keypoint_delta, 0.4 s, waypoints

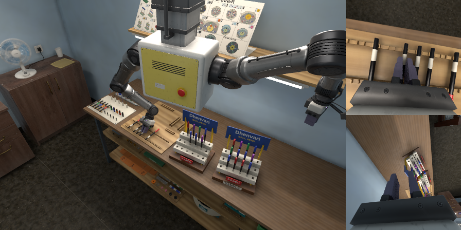R 602 638 740, 0 100 0, -74 0 -67, 24. L -223 1138 1210, -38 82 -44, -76 0 65, 8. Base. Camera 1171, -1 63 78, 100 1 0

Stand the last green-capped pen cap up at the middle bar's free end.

R500500500 L504466491509505502502505508
